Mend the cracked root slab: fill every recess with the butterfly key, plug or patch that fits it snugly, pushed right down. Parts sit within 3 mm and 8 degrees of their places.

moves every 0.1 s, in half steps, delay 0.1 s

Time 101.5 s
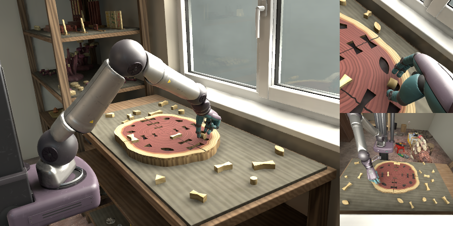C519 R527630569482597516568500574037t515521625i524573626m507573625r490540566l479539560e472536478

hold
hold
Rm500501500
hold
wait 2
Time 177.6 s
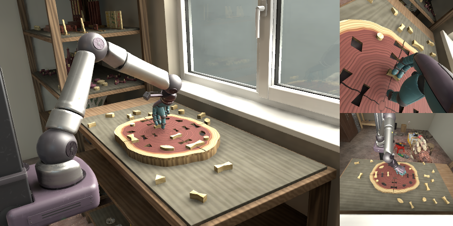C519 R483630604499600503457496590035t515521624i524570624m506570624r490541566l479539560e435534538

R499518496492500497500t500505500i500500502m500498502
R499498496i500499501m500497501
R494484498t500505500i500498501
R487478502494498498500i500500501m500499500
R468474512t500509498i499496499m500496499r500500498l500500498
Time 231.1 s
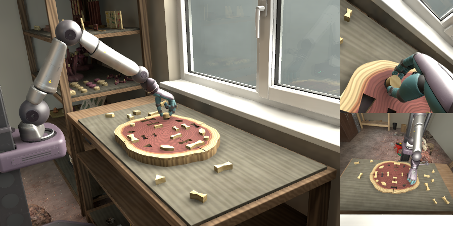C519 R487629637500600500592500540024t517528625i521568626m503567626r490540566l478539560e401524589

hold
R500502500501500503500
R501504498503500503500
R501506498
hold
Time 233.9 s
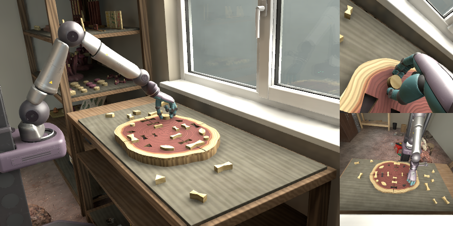C519 R488632638498600501592501540037t516522625i521573625m504573625r490540566l478539560e403526588

R493462491499500497500t499495500i502503500m502504500
R480466478493500495500t499499500m502500500
R471480468487500493500m501498500
R469492468487500493500
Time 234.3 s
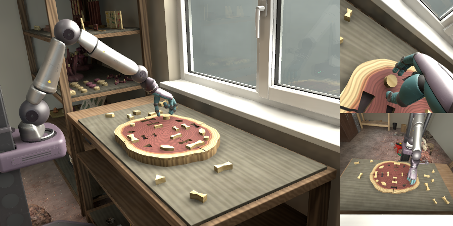C519 R486627636500600500592500540045t515517625i523577625m506577625r490540566l478539560e400524588

R475502474489500496500
R484508484
R493514491
R497518497
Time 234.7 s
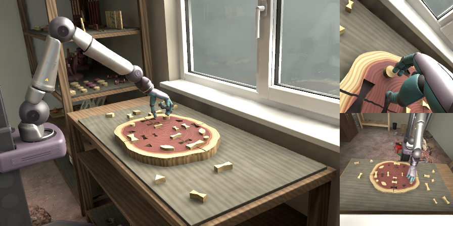C519 R483627632502600494592500540045t515517625i523577625m506576625r490540566l478539560e395521590

R499526497
R497536497500500500500i501500500
R498540495
R495534496i501501501
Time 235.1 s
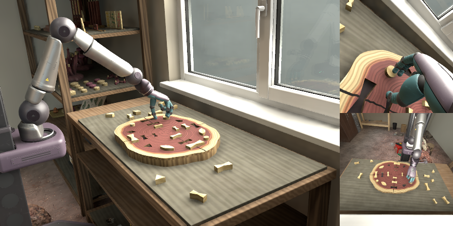C519 R483629632504600495592498540043t515517625i523574624m506576625r490540566l478539560e396522591

Ri501503502
R493530495i501504502
Ri501505502
Ri501506503
R493526495t500495500i501513502m500506500
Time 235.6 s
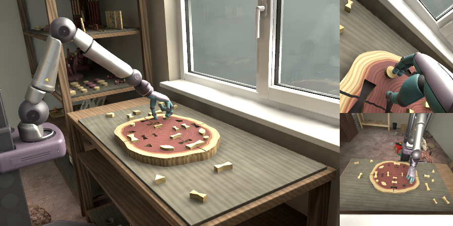C519 R483630632506600496591496540043t515517625i523573624m506576625r490540566l478539560e396522591

R493510495t500483500i501528501m500518500
R494490498t500479500i502537498m500521500
R496482505495498507500i502539496
R497476520i500516496
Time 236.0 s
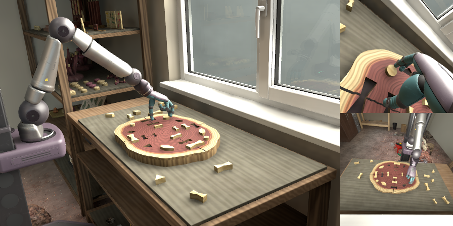C519 R482629632504600495592499540085t515499625i525603625m506595626r490540566l478539560e395522591

R490474539499494502500i499494502
R485482560502494501500i499489503
R480490586504490501500i500491502e507506524
R475496606503488503500i500496500e512510532
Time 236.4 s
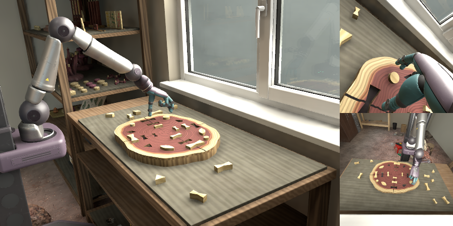C519 R481626639503600495590500543090t515495625i524601625m506599625r490540566l478539560e394521591

R474496620505486504500
R470498625506486502500
R472502622506488502500
R473506613506488502500
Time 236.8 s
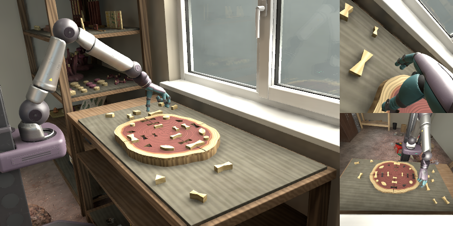C519 R477626658501600497587500550089t515495625i524599625m506599625r490540566l478539560e396523597

R479514596504490501500
R483520577504492501500
R488524553504494501500
R491526533
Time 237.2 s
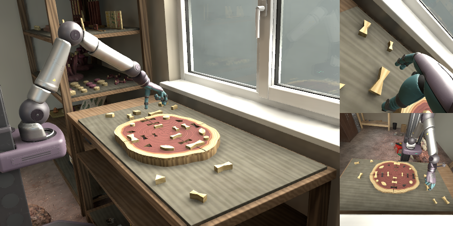C519 R473629675500600499584500555089t515495625i524599625m506599625r490540566l478539560e398527606

R494524517
R497518508
R500510500
hold
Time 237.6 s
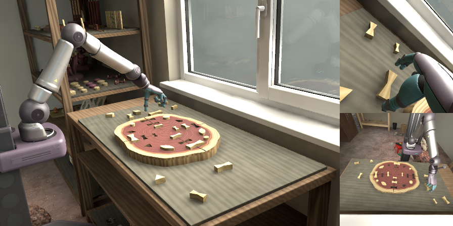C519 R472632677500600500583500555089t515495625i524599625m506599625r490540566l478539560e400529609

hold
R499500497
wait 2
R499510497500498500500t500504500i500493500m500495500
R499520497
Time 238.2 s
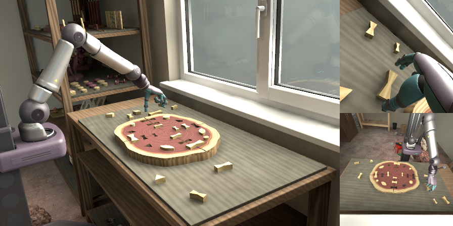C519 R472632677500600500583500555088t515495625i524599625m506599625r490540566l478539560e400529609

R499530497t500504500i500494500m500495500
R499532497t500504500i500494500m500495500
R499526497t500504500i500493500m500495500
R499518497t500504500i500494500m500495500
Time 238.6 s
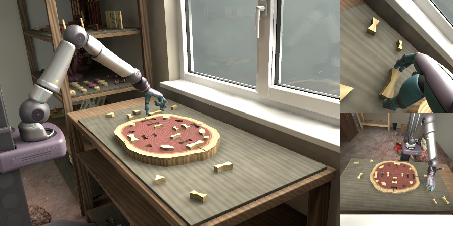C519 R472638677500600500583500556072t515502625i524588625m506590625r490540566l478539560e401531611

Rt500503500i500494500m500495500
R501504498t500499500i500499501m500495500
Rm500495500
Rt500506500i500497500m500499500
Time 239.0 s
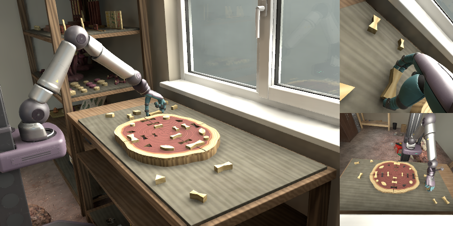C519 R472639677500600500583500556070t515500624i524586626m506586625r490540566l478539560e401531612

Rt500516500i499492499m500496499r500500498l501500498
Rt501524499i499489499m500492499r500500497
Rt501523499i499488499m500490498r500500497l501501497
Rt501524499i499487499m500489498r500500497
